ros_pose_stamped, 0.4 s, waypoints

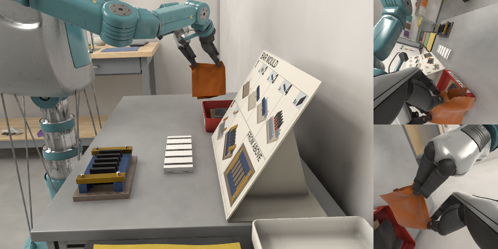R 610 10 192, 48 0 -87, 0 100 0, 0, tips 16 36 125, 17 50 125, 6 45 63. L 524 12 192, 49 1 -87, -1 100 1, 0, tips 15 -38 124, 17 -52 126, 7 -45 63. Base. Camera 493 -1170 383, 0 94 -34, 100 -1 -3
right_pose: {position: {x: 0.6105, y: 0.0104, z: 0.1916}, orientation: {x: -0.002, y: 0.968, z: 0.001, w: 0.250}}
right_gripper: {position: 0.0000}
right_thumb: {thumb_x: 0.0160, thumb_y: 0.0359, thumb_z: 0.1248}
right_index: {index_x: 0.0171, index_y: 0.0502, index_z: 0.1253}
right_middle: {middle_x: 0.0064, middle_y: 0.0450, middle_z: 0.0629}
left_pose: {position: {x: 0.5243, y: 0.0118, z: 0.1917}, orientation: {x: -0.002, y: 0.968, z: 0.003, w: 0.251}}
left_gripper: {position: 0.0000}
left_thumb: {thumb_x: 0.0153, thumb_y: -0.0380, thumb_z: 0.1239}
left_index: {index_x: 0.0165, index_y: -0.0518, index_z: 0.1257}
left_middle: {middle_x: 0.0067, middle_y: -0.0451, middle_z: 0.0625}
base: {forward: 0.0000, left: 0.0000, turn_left: 0.000}

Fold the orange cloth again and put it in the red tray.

right_pose: {position: {x: 0.6142, y: 0.0102, z: 0.1890}, orientation: {x: -0.002, y: 0.969, z: 0.000, w: 0.249}}
right_gripper: {position: 0.0002}
right_thumb: {thumb_x: 0.0190, thumb_y: 0.0692, thumb_z: 0.1090}
right_index: {index_x: 0.0230, index_y: 0.0188, index_z: 0.1075}
right_middle: {middle_x: 0.0064, middle_y: 0.0450, middle_z: 0.0628}
left_pose: {position: {x: 0.5277, y: 0.0116, z: 0.1890}, orientation: {x: -0.002, y: 0.969, z: 0.003, w: 0.249}}
left_thumb: {thumb_x: 0.0191, thumb_y: -0.0688, thumb_z: 0.1087}
left_index: {index_x: 0.0234, index_y: -0.0197, index_z: 0.1074}
left_middle: {middle_x: 0.0067, middle_y: -0.0451, middle_z: 0.0624}
base: {forward: 0.0650, left: -0.0001, turn_left: -0.002}
